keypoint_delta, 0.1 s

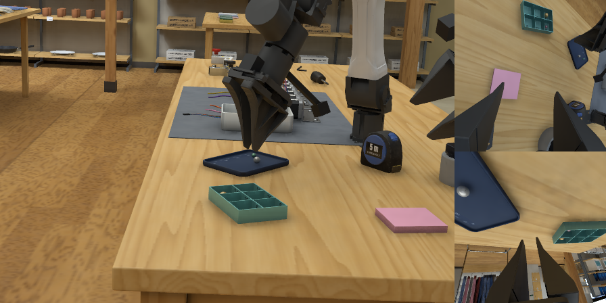R 55 280 1152, -43 83 -35, 64 1 -77, 18. L 275 183 959, -54 79 29, -11 -42 90, 75. Camera 341, 1 25 97, 100 -5 0

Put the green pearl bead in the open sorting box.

R502500541500501504506502497
